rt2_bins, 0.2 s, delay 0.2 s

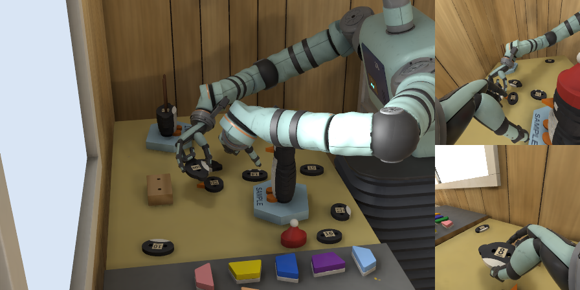R 595 95 79, -21 72 -67, 96 27 0, 33, tips 13 8 104, 12 71 105, 6 37 54. L 490 197 152, -39 -32 -87, -64 77 0, 50, tips 13 3 104, 13 -82 105, 5 -37 62. Base. Camera 625 1424 805, -6 -89 -45, -100 8 -2

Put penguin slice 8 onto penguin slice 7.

0 142 92 147 128 128 118 197 128 128 128 128 128 128 128 128 128 128 128 128 128 128 128 96 128 128 128 128 128 128 128 128 128 128 128 128
